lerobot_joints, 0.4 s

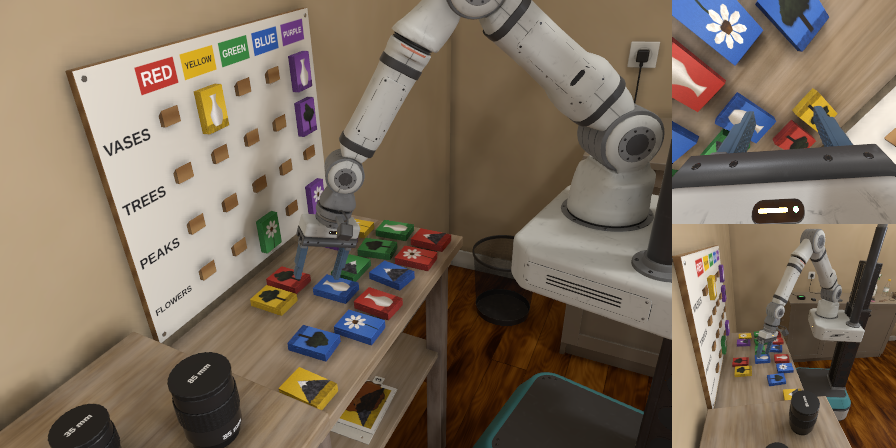R joints -46 40 108 1 13 -106, 465 421 846, 22 23 -95, 46 83 31, 72. Torso joints 500. Camera -200 1028 1436, 62 -63 -47, -74 -66 -9
{"j1.pos": -46.0, "j2.pos": 39.9, "j3.pos": 108.4, "j4.pos": 1.4, "j5.pos": 13.0, "j6.pos": -105.7, "grip.pos": 66, "t1.pos": 500.5}

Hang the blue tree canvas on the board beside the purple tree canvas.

{"j1.pos": -50.4, "j2.pos": 43.0, "j3.pos": 100.9, "j4.pos": 0.8, "j5.pos": 24.2, "j6.pos": -116.9, "grip.pos": 66, "t1.pos": 500.5}
